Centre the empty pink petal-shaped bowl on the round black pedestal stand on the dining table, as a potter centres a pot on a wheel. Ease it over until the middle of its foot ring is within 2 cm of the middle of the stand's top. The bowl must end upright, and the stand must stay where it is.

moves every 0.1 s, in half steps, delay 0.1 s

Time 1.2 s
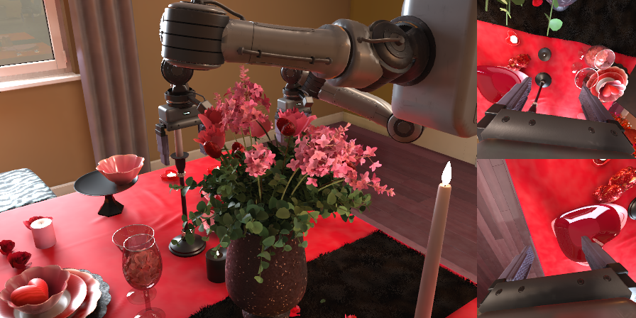C523 R537631593500600500417500445094e612606552 L463606499500600500417500445094e480526430

hold
E509501
E532505
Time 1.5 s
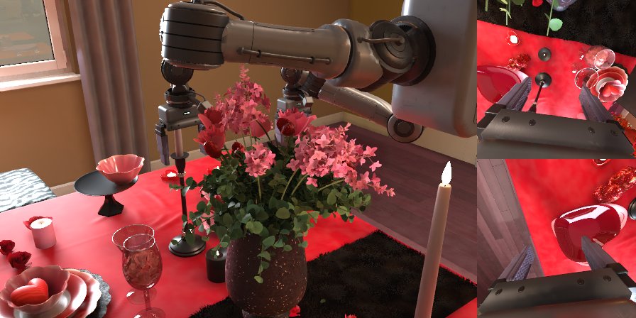C523 R537631593500600500417500445094e612606552 L463606499500600500417500445094e480526430

E565509
E598514
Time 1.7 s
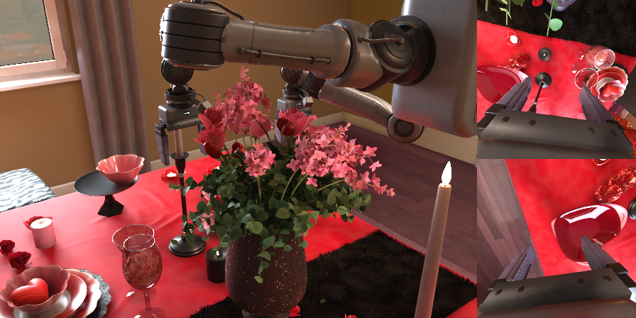C523 R537631593500600500417500445094e612606552 L463606499500600500417500445094e480526430

E623518
E635520
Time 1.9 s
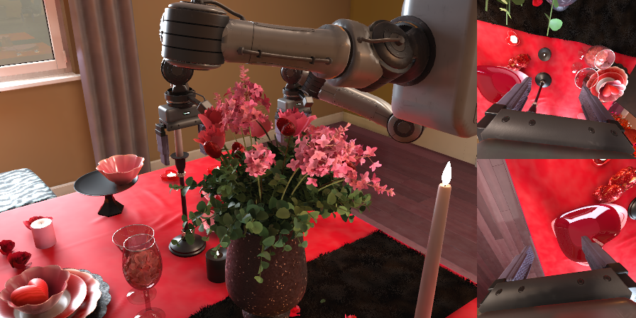C523 R537631593500600500417500445094e612606552 L463606499500600500417500445094e480526430

E633519
E617516
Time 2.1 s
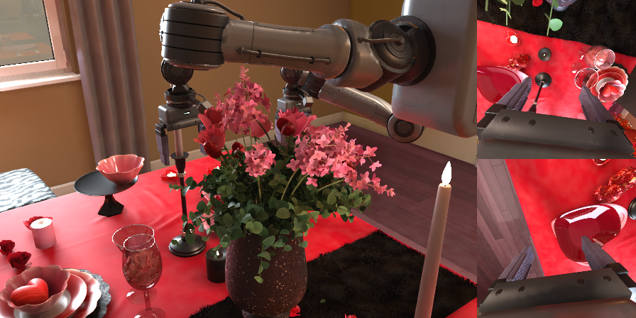C523 R537631593500600500417500445094e612606552 L463606499500600500417500445094e480526430

E588512
E552507
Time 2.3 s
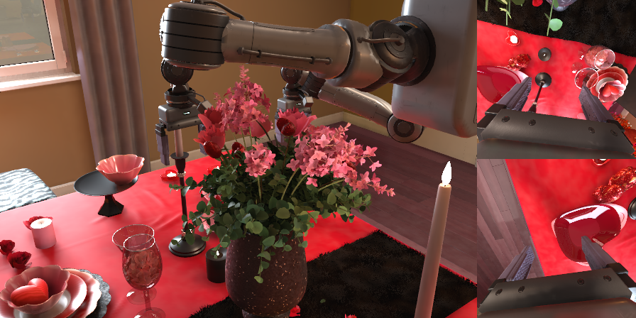C523 R537631593500600500417500445094e612606552 L463606499500600500417500445094e480526430

hold
hold
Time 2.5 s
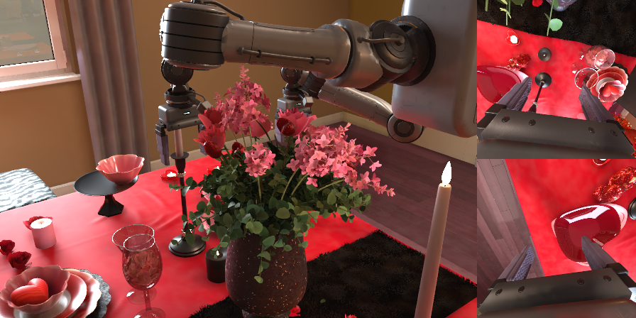C523 R537631593500600500417500445094e612606552 L463606499500600500417500445094e480526430

hold
hold
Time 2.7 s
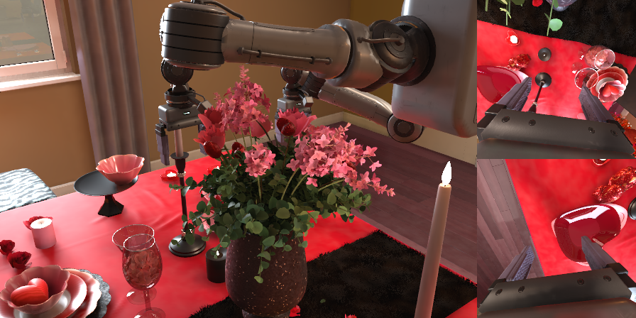C523 R537631593500600500417500445094e612606552 L463606499500600500417500445094e480526430

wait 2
R513508506502500501500 L496500501
R527518514506500502500 L490498499
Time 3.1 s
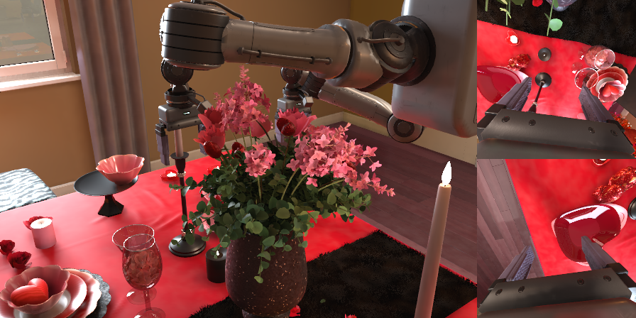C523 R537631593500600500417500445094e613607552 L463606499500600500417500445094e480526430

R549532524510500503500 L484498500
R567544535511498505500 L475496500
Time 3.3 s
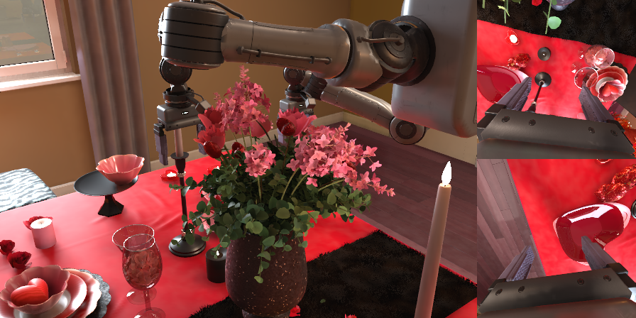C523 R541634595499600503417501445094e618610552 L461606499500600500417500445094e480525431

R580552540513498506500 L469496500
R588556543515500504500 L465494499
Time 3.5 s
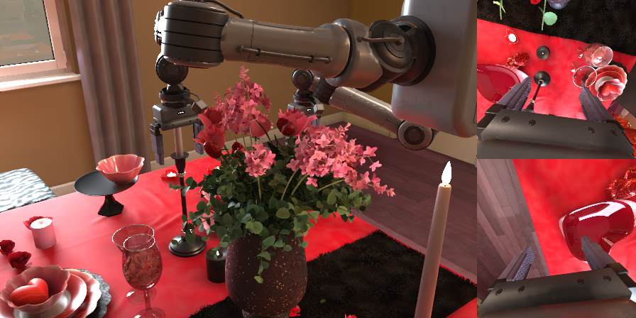C523 R549639599497600507417502444094e627615551 L458606499500600500417500445094e480525432

R590558543515498504500 L465494499
R589560545514498504500 L467494499
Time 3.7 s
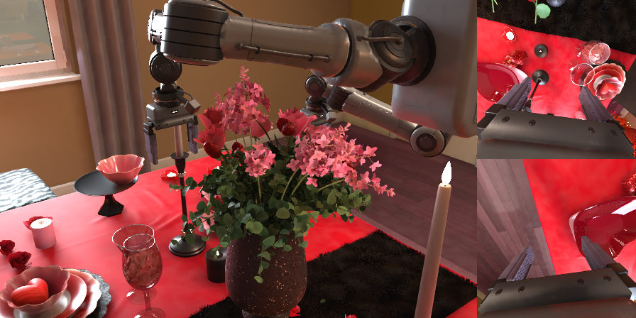C523 R559645604495599513417504444094e637620550 L454605499500600500417500445094e480524433

R589560545514500504500 L469496500
R590558543514500504500 L471496500
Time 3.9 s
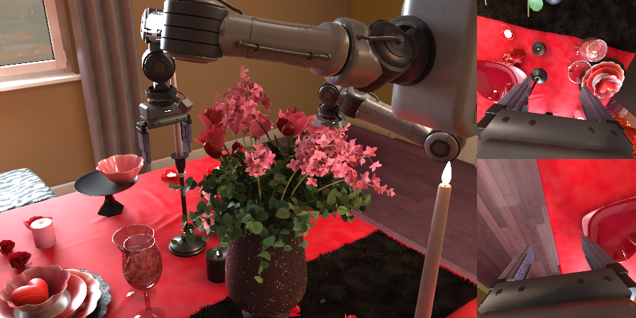C523 R569652609494598518417505444094e647622548 L451605499500600500417500445094e480523434

R592556544514498504500 L479498501
R592558544512498503500 L488498499
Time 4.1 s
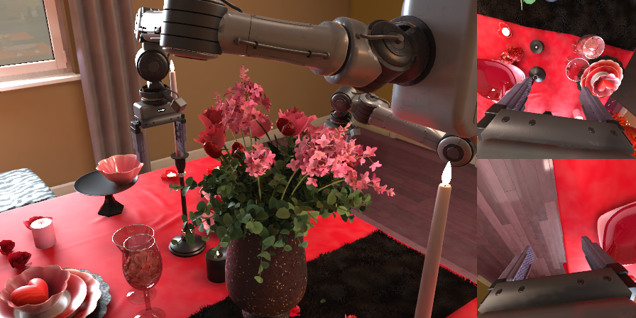C523 R577657613493597522417506444094e651623547 L448604499500600500417500445094e479523435

R590558543512500503500 L494498498
R590558543510500503500
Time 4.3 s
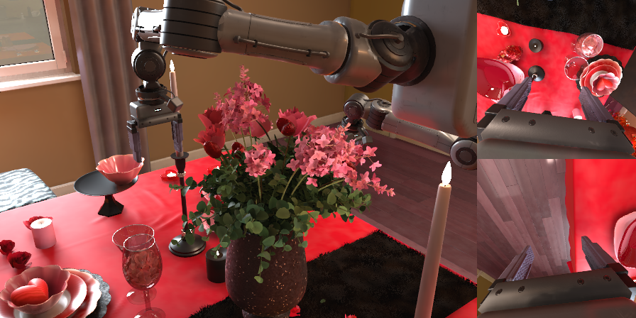C523 R589665619491596527418508444094e663625543 L447604499500600500417500445094e479522435

R590558543510498503500
R590558543510498503500
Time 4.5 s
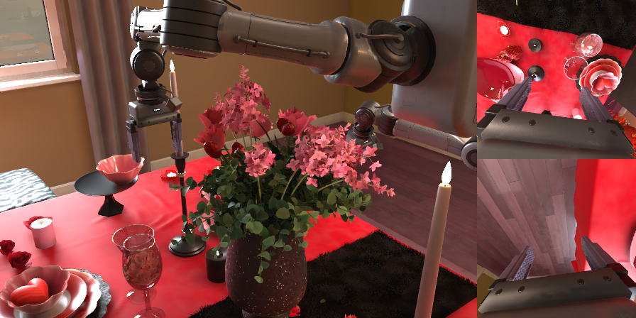C523 R599671623490595531418509444094e668625540 L447604499500600500417500445094e479522435

R592558542508500502500
R590556541506500502500
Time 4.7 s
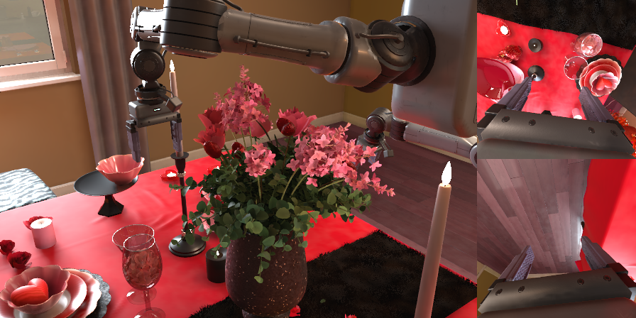C523 R609678628488593534418510443094e672625538 L447604499500600500417500445094e479522435

R583552539506498502500e529496500
R572544532
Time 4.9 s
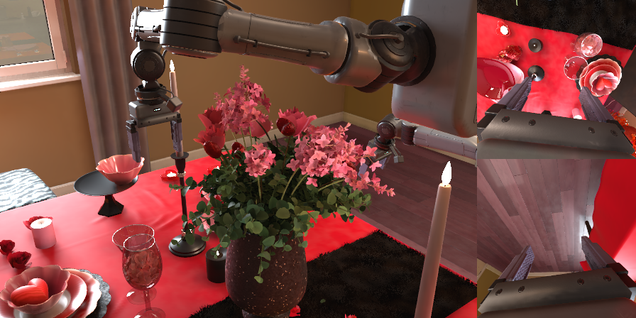C523 R619684633488593536418511443094e675625538 L447604499500600500417500445094e479522435

R553532525
R533522515
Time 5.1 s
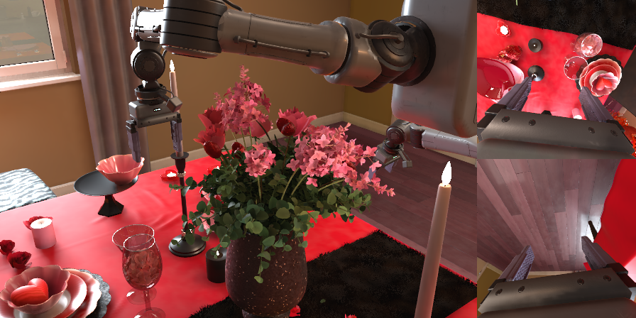C523 R627688636487592537418511443094e677624539 L447604499500600500417500445094e479522435

R515510506
hold
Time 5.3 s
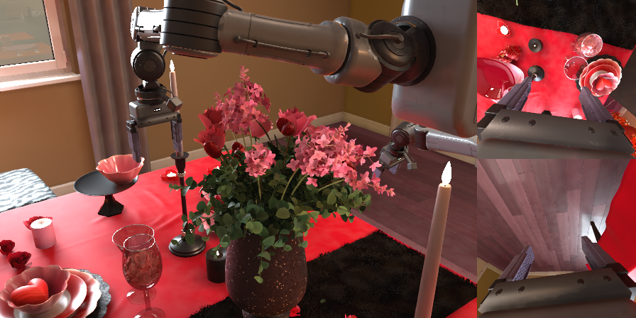C523 R630690637487592537418511443094e677624539 L447604499500600500417500445094e479522435

R500500500
hold
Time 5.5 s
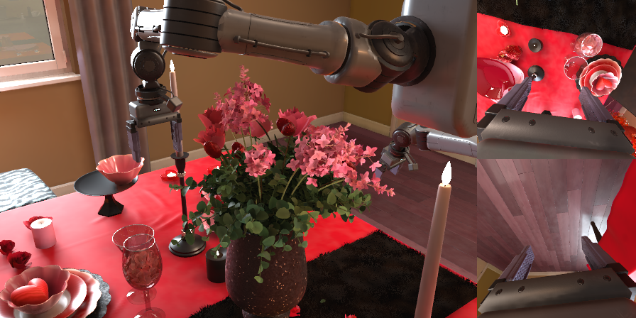C523 R630690637487592537418511443094e677624539 L447604499500600500417500445094e479522435

hold
R498494499e504494501 L500496500e498498499
R498484499e504484501 L500486500e498488499
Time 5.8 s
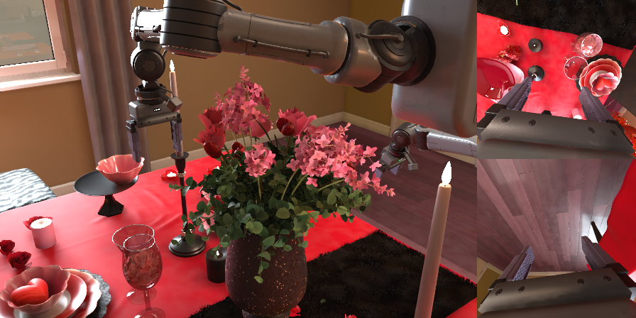C523 R630690637487592537418511443094e678624539 L447604499500600500417500445094e479522435

R500474500e502472499 L499474502e500474500
R500464500e501464498 L499462502e500464500
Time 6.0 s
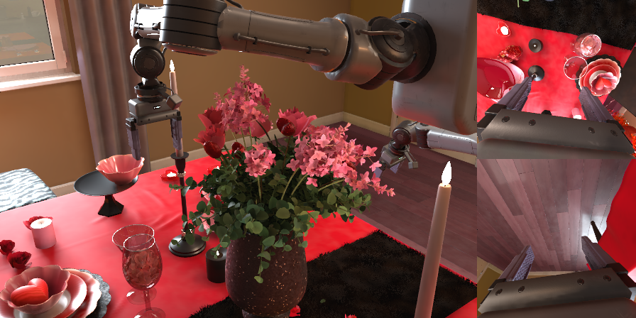C523 R630688637487592537418511443094e678623539 L447602499500600500417500445094e479521435

R500456500e501460498 L500454500e500460500
R500450500e499460498 L500450500e500458500
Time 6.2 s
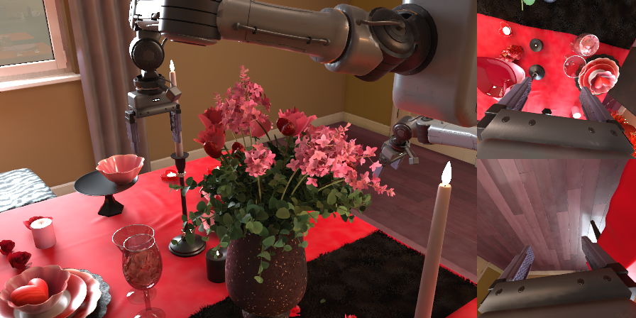C523 R630682637487592537418511443094e678616539 L447596499500600500417500445094e479515435

R500452500e499460498 L500452500e500458500
R500458500e501460498 L500458500e500458500
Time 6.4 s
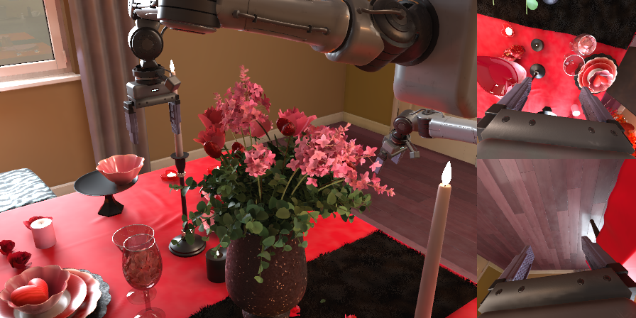C523 R629676637487592537418511443094e678612539 L447590499500600500417500445094e479510435

R500460500e501460498 L500462500e500460500
R500462500e502460499 L500462500e500460500
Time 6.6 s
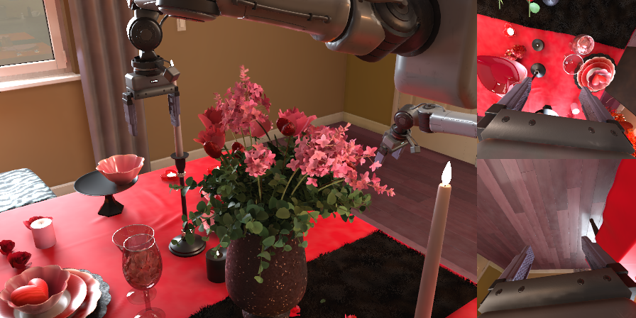C523 R630672637487592537418511443094e677608539 L447586499500600500417500445094e479506435

R500462500e502460499 L500462500e500462500
R502464501e501460498 L500462500e500462500
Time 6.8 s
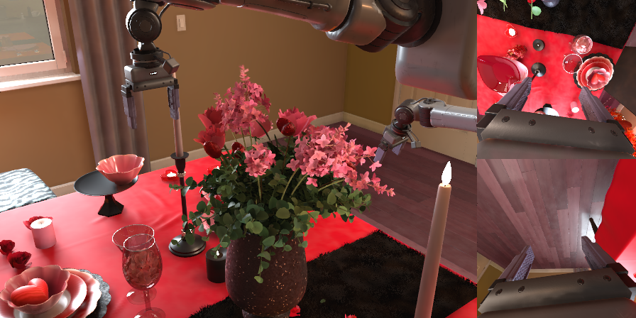C523 R629668637487592537418511443094e678603539 L447581499500600500417500445094e479501435

R502460501e501460498 L501460498e500460500
R500458500e501460498 L500458500e500460500
